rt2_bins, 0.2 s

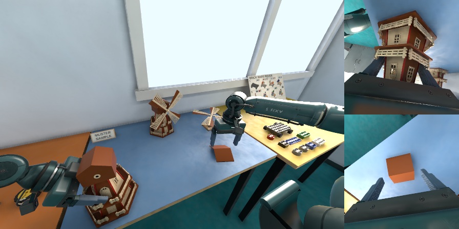R 383 -406 73, 0 0 -100, 33 94 0, 99. L 383 86 81, 0 -70 -71, 100 -1 0, 87. Base. Camera 110 -35 451, 80 -33 -50, -38 -92 0

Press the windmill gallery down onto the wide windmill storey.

0 128 128 128 128 128 128 25 131 128 137 124 125 129 54 128 128 128
